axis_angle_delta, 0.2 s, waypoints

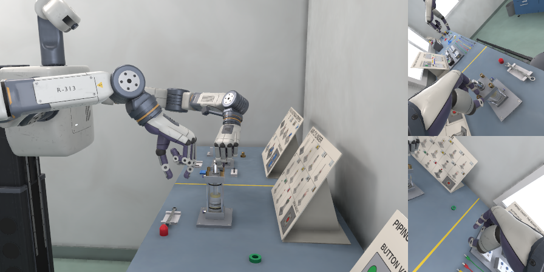R 500 -370 273, 0 0 -100, 98 17 0, 12, tips 15 28 124, 16 66 126, 7 44 74, -10 40 66, -22 39 60. L 583 20 174, 0 -1 -100, 24 97 -1, 4, tips 20 -34 124, 16 -60 125, 7 -45 63, -10 -42 56, -22 -42 50. Base. Camera 629 -1146 517, -9 98 -20, 100 9 -1

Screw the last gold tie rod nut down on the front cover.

right position: 0.0 0.0 0.0; gripper: 1.2; thumb: 0.0 0.0 0.0; index: 0.0 0.0 0.0; middle: 0.0 -0.1 0.0; ring: 0.0 0.0 0.0; little: 0.0 0.0 0.0
left position: -0.1 0.0 0.0; rotation: 0.63 0.62 -0.47 0.1; gripper: 0.5; thumb: 0.0 0.0 0.0; index: -0.1 -0.2 0.0; ring: 0.0 0.0 0.0; little: 0.1 0.0 0.0
base: 0.0 0.0 0.0
